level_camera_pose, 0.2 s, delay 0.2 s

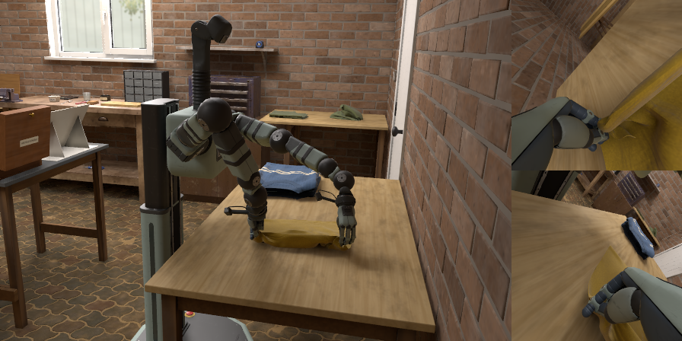R 6 607 1412, 2 100 0, 8 0 100, 0, tips 6 50 97, 18 22 93, 5 39 53, -8 36 47. L 292 606 1387, 1 100 0, -2 0 100, 0, tips 12 -39 104, 19 -45 106, 4 -38 103, -11 -38 102. Base. Camera 1438, 1 26 97, 100 -2 0
R502652603502600500508500600000t500500500i500500500m500500500r500500500 L573651597501600500498500600000t500500500i500500500m500500500r500500500 B500500500

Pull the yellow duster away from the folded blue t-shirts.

R501652603501600500508500600000t507499502i498510506m500499500r500500501 L573652597501600500497500600000t500500498i499502499m499495501r500494500
